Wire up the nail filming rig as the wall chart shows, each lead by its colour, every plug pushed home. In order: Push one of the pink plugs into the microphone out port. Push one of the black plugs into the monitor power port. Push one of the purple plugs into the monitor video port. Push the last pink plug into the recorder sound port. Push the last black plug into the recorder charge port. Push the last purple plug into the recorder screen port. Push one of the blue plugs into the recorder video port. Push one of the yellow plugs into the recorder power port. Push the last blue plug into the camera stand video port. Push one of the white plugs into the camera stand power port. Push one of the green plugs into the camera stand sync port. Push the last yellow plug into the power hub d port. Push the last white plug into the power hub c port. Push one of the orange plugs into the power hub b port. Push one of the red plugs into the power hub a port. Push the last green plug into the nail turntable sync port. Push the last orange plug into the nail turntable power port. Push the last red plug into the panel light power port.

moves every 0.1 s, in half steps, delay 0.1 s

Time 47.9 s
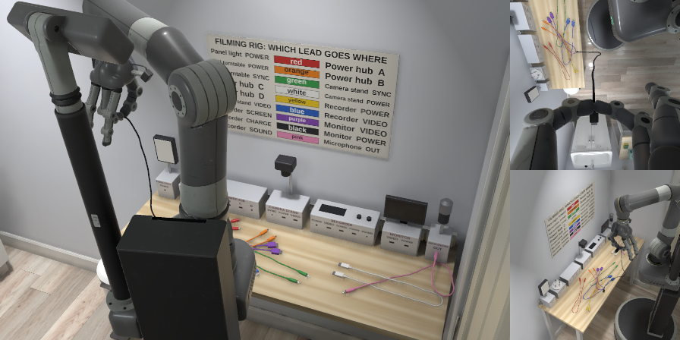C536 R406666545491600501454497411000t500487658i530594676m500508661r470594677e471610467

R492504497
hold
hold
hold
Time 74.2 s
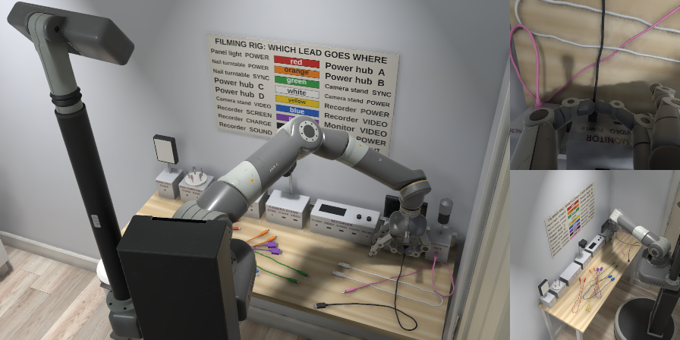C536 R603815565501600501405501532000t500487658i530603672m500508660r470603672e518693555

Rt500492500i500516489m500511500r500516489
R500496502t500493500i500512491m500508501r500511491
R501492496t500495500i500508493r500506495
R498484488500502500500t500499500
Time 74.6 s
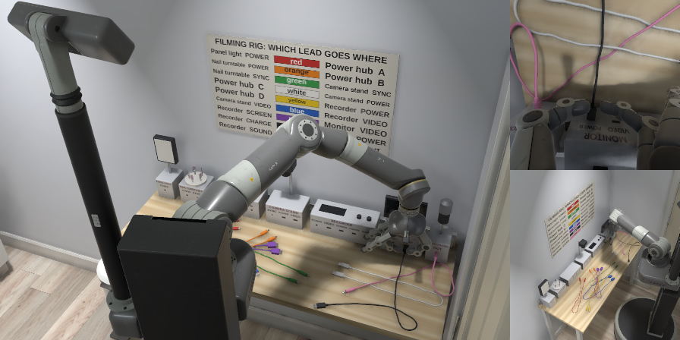C536 R602814566501600501405501531016t500479658i530623659m500518660r470622660e518692556

R493476481500506500500t500501500i500502498r500505496
R490468472500514502500
R490466462502526502500r500504497
R489472456502542500500
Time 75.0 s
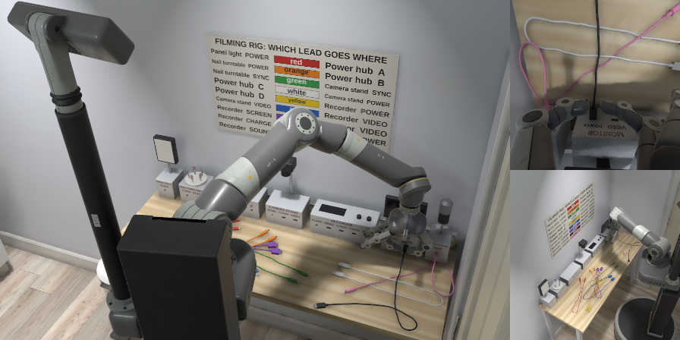C536 R601808561501600501408501539016t500479658i530625657m500518660r470625657e517687556

R491478452502554500500r500499501
R492488450502562500500r500499501
R492496448502566500500
R493500450502568498500
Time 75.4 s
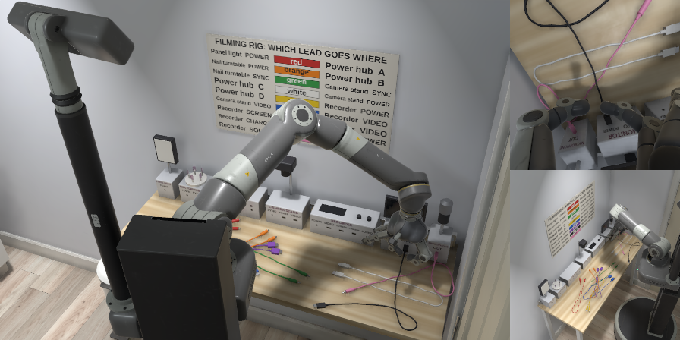C536 R599804550502600503433499574016t500479658i530625657m500518660r470624657e515681555

R495502453502568498500
R495506455502568498500
R497510457502568498500
R496518459503568496500
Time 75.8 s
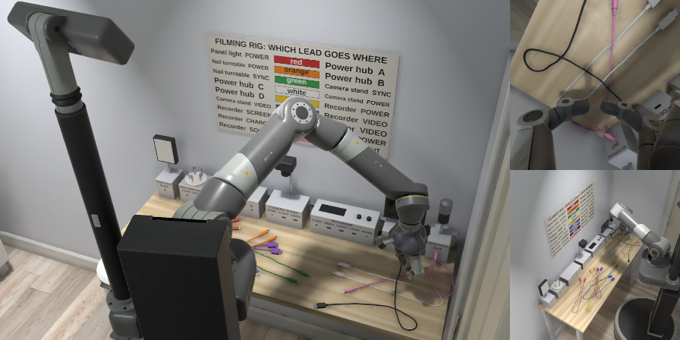C536 R597806538506600503487498599016t500479658i530625657m500518660r470625657e515679554

R496526463503564496500
R497530467500556498500
R498528473500544498500
R498518484500528498500
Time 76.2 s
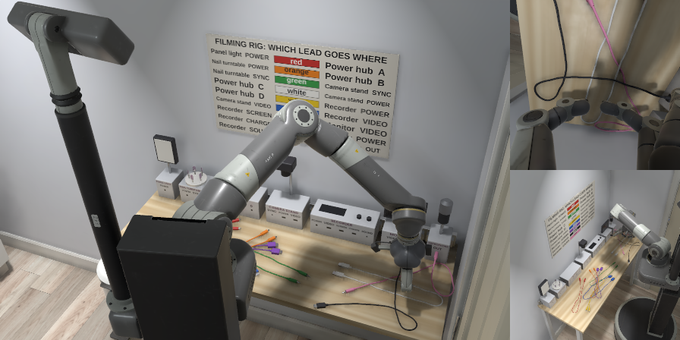C536 R597811532509600501527497596016t500479658i530625657m500518660r470625657e516681554

R500510490500516500500
R501504494500508500500
R500502498
hold
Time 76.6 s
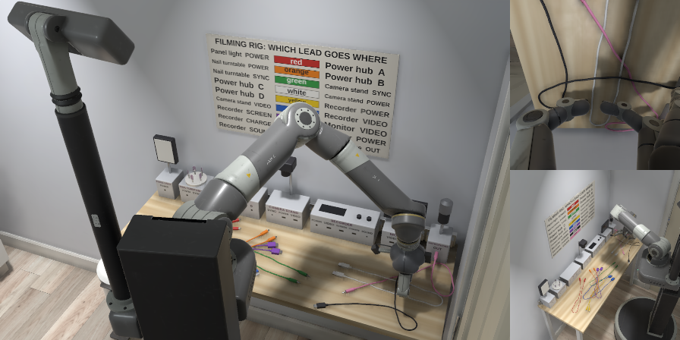C536 R597813530509600500538496592016t500479658i530625657m500518660r470625657e517683554

hold
hold
R513498494498502500500
R528498486500504500500
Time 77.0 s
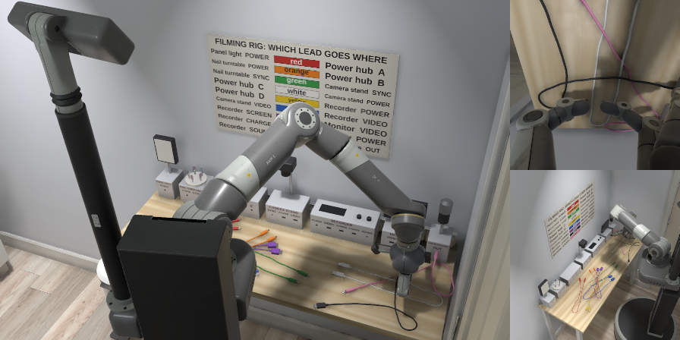C536 R597813530509600500538496592016t500479658i530625657m500518660r470625657e517683554

R546502479500506500500
R559508475500506500500
R550524477500504500500
R533538485
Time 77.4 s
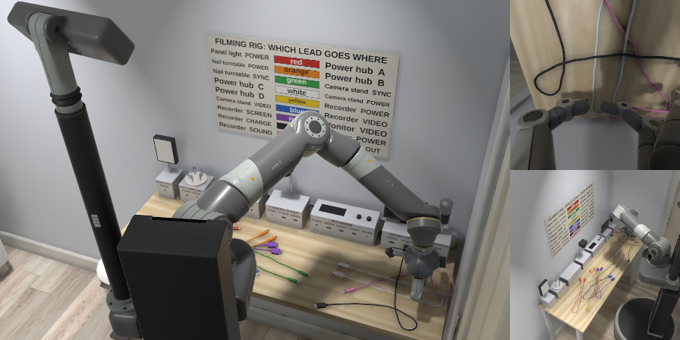C536 R608814525509600499542497591016t500479658i530625657m500518660r470625657e523687550

R517544493
R511538496
R507526497
R502516498t500504500m500496500
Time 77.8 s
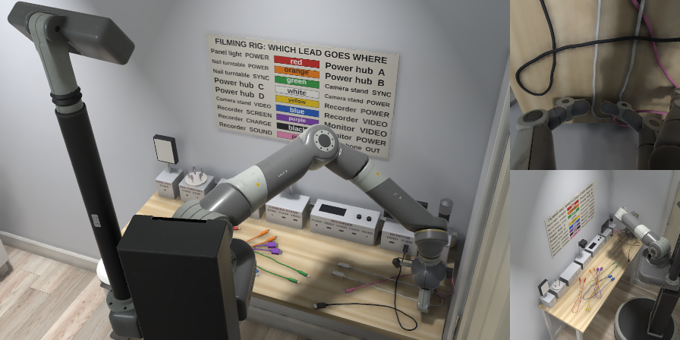C536 R612823523509600499542497591016t500479658i530625657m500518660r470625657e529695546

Rt500505500m500495500
Rm500495500
Rt500504500m500495500
Rt500503500m500495500
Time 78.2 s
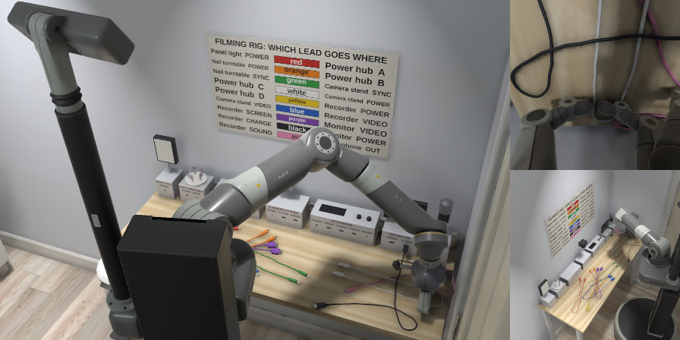C536 R612825523509600499542497591007t500484658i530625657m500514660r470625657e529697546

R500500500t500503500m500495500
Rt500504500m500495500
Rt500504500m500495500
Rt500504500m500495500
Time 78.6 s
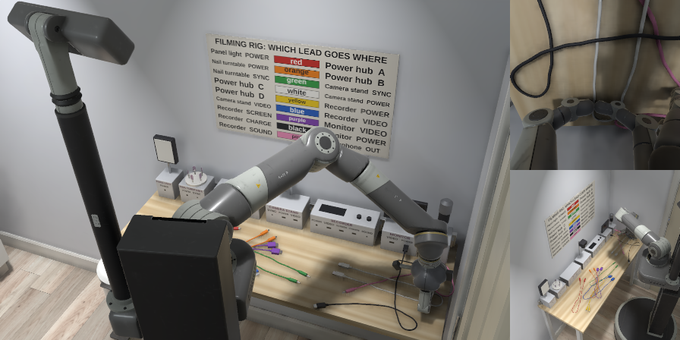C536 R612825523509600499542497591000t500487658i530625657m500508660r470625657e529697546

R500498500t500504500m500495500
R500496500t500505499m500495499
R500490500t500502498i500499501m500495497r500499500
R500482500t500505497i500493506m500492495r500496503
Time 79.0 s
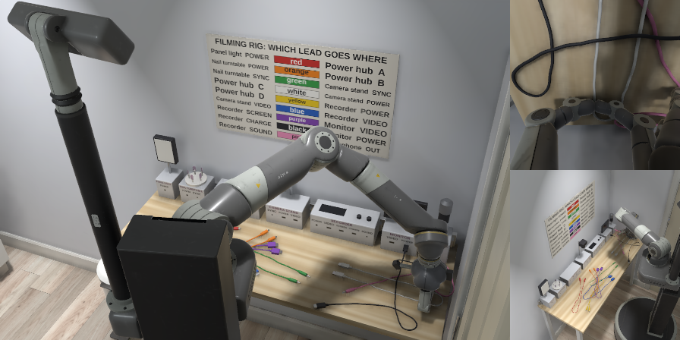C536 R612824523509600499542497591000t500488659i530625657m500507662r470625657e529697546

R500470498t500505496m500491494r500493506
R500462498i500492506r500492506
R502452498i500492506r500492506
R502442500500498500500i500492506r500492506
